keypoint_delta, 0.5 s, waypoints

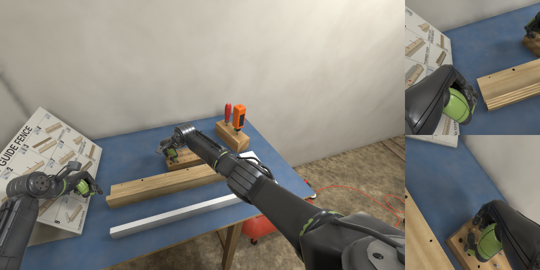R -145 612 591, 0 100 0, -70 0 71, 8, tips 18 31 106, 18 63 108, 6 43 74, -10 40 66, -22 39 60. L -364 579 394, 44 90 3, 34 -13 -93, 0, tips 21 -44 80, 17 -47 124, 6 -44 75, -10 -40 66, -22 -38 59. Base. Camera 1448, 0 63 78, 100 0 0

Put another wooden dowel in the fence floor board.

R500501500495501505505501494t500505500i501495500m500500500r500500499l501500500 L500500500500500500500500500t500500500i500499501m500501500r500500500l501500501 B500500500
